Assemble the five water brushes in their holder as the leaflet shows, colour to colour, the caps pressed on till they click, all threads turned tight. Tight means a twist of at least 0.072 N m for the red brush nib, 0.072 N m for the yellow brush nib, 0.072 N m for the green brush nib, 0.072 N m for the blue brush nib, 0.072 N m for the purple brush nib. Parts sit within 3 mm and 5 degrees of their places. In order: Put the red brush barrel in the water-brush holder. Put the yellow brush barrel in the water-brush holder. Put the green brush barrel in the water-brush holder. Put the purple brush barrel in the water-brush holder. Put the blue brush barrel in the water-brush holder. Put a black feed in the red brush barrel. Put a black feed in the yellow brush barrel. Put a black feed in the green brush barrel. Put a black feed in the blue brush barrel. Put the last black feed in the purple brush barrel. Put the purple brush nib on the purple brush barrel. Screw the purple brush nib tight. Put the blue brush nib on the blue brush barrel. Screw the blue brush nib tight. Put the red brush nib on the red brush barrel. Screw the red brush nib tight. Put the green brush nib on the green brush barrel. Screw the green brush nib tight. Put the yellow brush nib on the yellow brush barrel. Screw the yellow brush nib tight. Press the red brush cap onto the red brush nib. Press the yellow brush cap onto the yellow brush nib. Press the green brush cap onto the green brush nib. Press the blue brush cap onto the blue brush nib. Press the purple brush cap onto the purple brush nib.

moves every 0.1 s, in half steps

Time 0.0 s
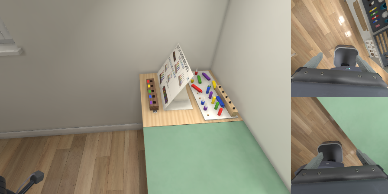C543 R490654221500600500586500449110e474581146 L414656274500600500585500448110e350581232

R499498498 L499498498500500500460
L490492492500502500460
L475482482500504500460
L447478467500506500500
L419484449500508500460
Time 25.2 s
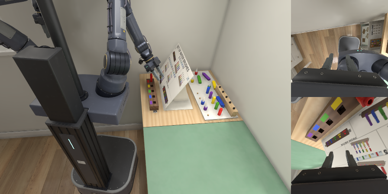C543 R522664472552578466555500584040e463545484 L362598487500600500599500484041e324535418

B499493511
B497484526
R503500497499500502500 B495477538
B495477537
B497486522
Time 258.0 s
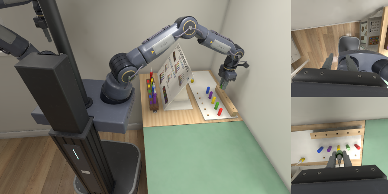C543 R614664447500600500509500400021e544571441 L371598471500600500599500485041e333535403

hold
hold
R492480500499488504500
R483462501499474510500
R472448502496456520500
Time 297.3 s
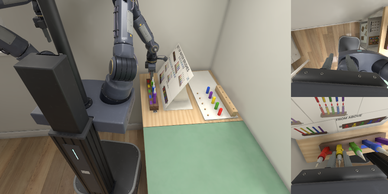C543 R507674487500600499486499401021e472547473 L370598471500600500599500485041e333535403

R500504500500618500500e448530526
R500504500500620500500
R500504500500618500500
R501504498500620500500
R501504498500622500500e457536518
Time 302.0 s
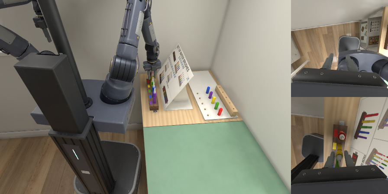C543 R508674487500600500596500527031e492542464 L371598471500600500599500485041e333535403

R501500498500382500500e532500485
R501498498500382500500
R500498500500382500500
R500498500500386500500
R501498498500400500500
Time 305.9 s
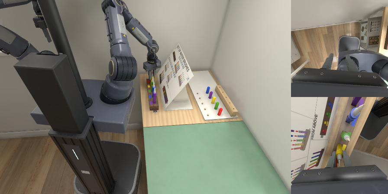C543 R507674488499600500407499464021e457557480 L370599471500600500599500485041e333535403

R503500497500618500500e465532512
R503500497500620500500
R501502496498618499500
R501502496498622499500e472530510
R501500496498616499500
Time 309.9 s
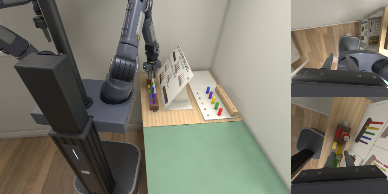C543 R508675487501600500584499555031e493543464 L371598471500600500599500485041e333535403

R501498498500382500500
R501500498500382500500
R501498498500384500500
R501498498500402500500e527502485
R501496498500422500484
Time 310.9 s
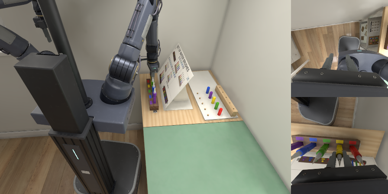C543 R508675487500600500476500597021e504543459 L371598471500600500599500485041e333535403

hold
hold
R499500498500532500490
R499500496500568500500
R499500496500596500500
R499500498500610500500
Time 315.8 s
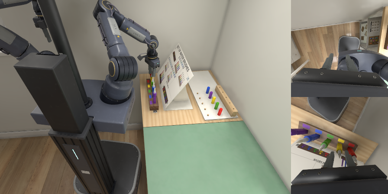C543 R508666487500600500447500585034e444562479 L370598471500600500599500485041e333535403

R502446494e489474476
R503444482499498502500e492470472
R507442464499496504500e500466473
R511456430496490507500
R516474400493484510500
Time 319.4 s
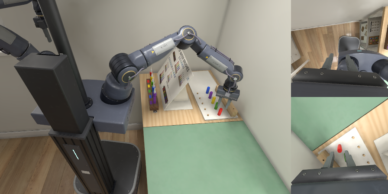C543 R610682423500600500409500542034e546586447 L371598471500600500599500485041e333535403

hold
hold
hold
R497512497
R495526494
R495536494e506528502
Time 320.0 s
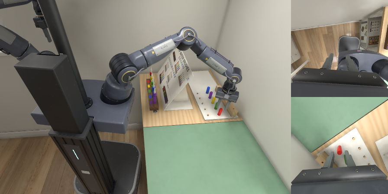C543 R610686422500600500409500542034e547587447 L371598471500600500599500485041e333535403

R497538497
R498534499
R499526502501500498466
R498514499
R498506499
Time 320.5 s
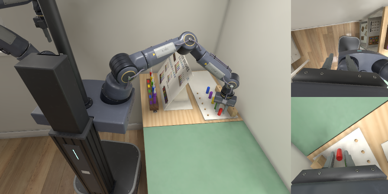C543 R610693422500600500409500542024e548593447 L371598471500600500599500485041e333535403

hold
hold
hold
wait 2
R498478499
R495456503
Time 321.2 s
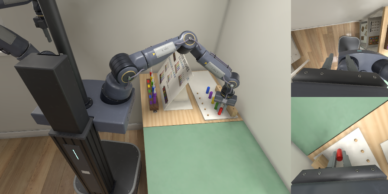C543 R610692422500600500409500542018e548592447 L371598471500600500599500485041e333535403

R484432512502504499500
R470416524504508499500
R459404533504510499500
R452396540504512499500e445412531
R447394544505512497500e434410530
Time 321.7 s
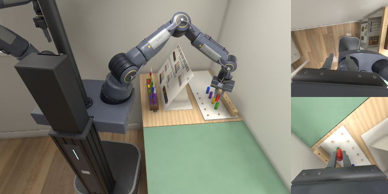C543 R601667431502600504413500549018e538572453 L371598471500600500599500485041e333535403

R444396546505514497500
R444400546505514497500
R444400548505512497500
R439404550505512497500
R436408552505512497500e410432502
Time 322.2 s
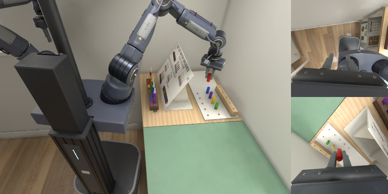C543 R586641444507599508419501559018e517548456 L371598471500600500599500485041e333535403

R434414553504510499500e408444501
R428418558502508501500
R423430560500506500500
R415440566
R408460570498498501500
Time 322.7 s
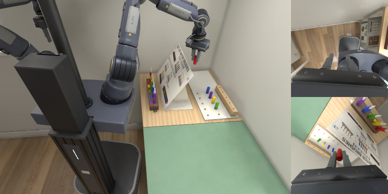C543 R568623458508599509423500563018e491536456 L371598471500600500599500485041e333535403

R403482571496496505500
R401502570494494505500
R402516569494494505500
R402528569494496505500
R403536567496498505500
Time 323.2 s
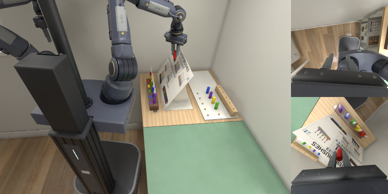C543 R542624477505600505420501560018e468538462 L371598471500600500599500485041e333535403

R408544564496502505500
R408550564496504505500
R411554561497504503500
R414556557498506501500e440540526
R419564555499506504500e446546527
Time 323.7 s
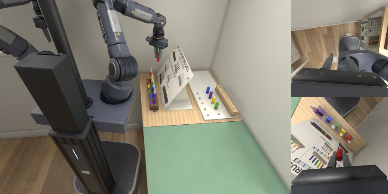C543 R515640495502600500423501563017e450546468 L371598471500600500599500485041e333535403

R429566548499506504500e461544526
R453560532
R474550517
R490528505
hold
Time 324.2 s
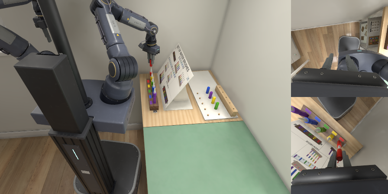C543 R506652502500600500424500565017e445555473 L370598471500600500599500485041e333535403

R501498498500500500500
hold
R502500499
R505512497
R505524497
R503530497
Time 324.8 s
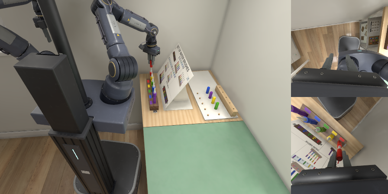C543 R507655502500600500424500565017e446556475 L370598471500600500599500485041e333535403

R501530498
R501530498
R501528496
R501522496
R501520496
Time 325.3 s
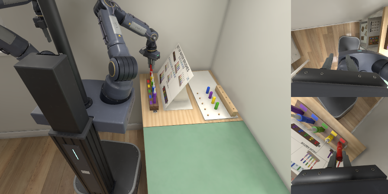C543 R507662502500600500424500565017e447559478 L370598471500600500599500485041e333535403

R501518498
R500516500
R501514498
R501520498
hold
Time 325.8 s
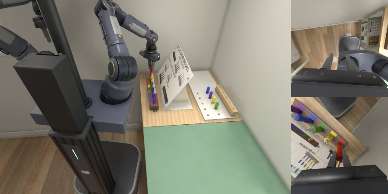C543 R507665502500600500424500565017e448560479 L370599471501600500599500485041e333535403

hold
R501508498
R501500498
R502490499
R503482497
R501482496500500500500
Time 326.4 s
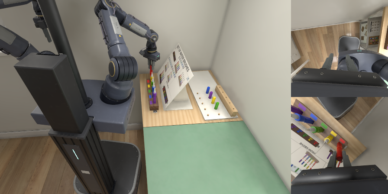C543 R507663502500600500424500565017e448559478 L371599472500600500599500485041e333535403

hold
R501498498
hold
hold
hold
R503500497
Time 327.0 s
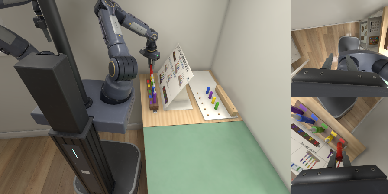C543 R507662502500600500424500565017e448559478 L370598471500600500599500485041e333535403

Re496508505
hold
hold
hold
R503504497
R501508496
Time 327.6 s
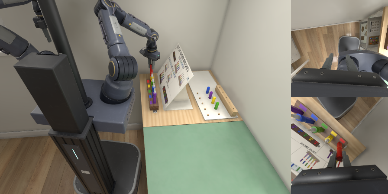C543 R507663501499600500424499565017e448559478 L370598471500600500599500485041e333535403

R501512498
R501512498499500498513
hold
hold
hold
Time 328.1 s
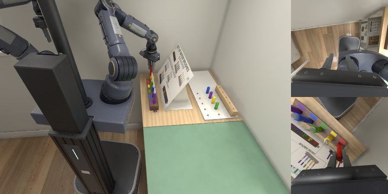C543 R507665501500600500424500565024e448561479 L370598471500600500599500485041e333535403

hold
hold
R501496498
R501480498
R501460498
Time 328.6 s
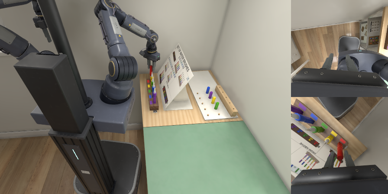C543 R507664501500600499424501565030e447560479 L371598471500600500599500485041e333535403

R501446498
R506438495500500500504
R522426488
R546416480
R574420468
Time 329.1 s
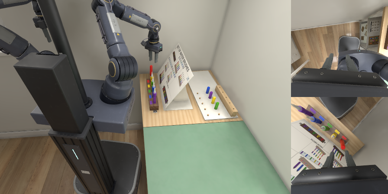C543 R512646500500600500424501565034e448551472 L370598471500600500599500485041e333535403

R596434458e564474496
R608448455e577482502
R613454453500498500500e585484501
R616458449500494500500e591486496
R614460449500490500500e592490494
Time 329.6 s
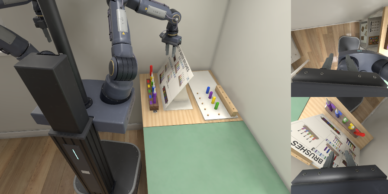C543 R539631488500600500423500563034e468545471 L371598471500600500599500485041e333535403

R614464449500486500500
R614470449500482500500
R615488445501480498500
R612508440501482498500
R606532440500486500500
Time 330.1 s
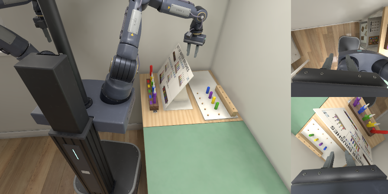C543 R570627474500600499414500551034e495546468 L371598471500600500599500485041e333535403

R597552442500488500500
R586568443501492498500e590554498
R580578443502494499500e585562496
R573588445502496499500
R571594446501496498500
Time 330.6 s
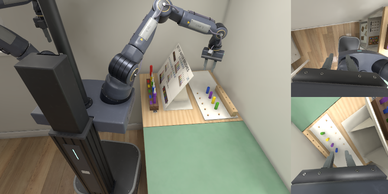C543 R593645459499600500410500544034e520561466 L371598471500600500599500485041e333535403

R563600450
R556606454501498498500
R544608465
R533606474
R517588484
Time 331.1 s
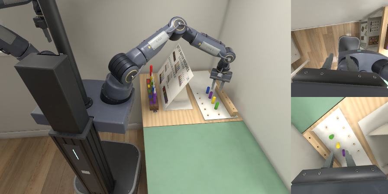C543 R607673449500600500409500542034e537582460 L371598471500600500599500485041e333535403

R506562494e517548499
R500532500
R499512498
hold
R496498499500498500500
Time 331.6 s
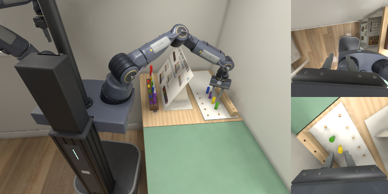C543 R608682448500600500409500542034e539588460 L371598471500600500599500485041e333535403

hold
R498496499
R498498499
R496510499
R494524500
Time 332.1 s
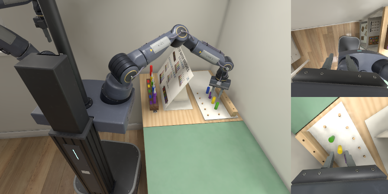C543 R608684448500600500409500542034e539589460 L371598471500600500599500485041e333535403

R496534501
R498536501
R498532499
R498524499502502501465
R499514498
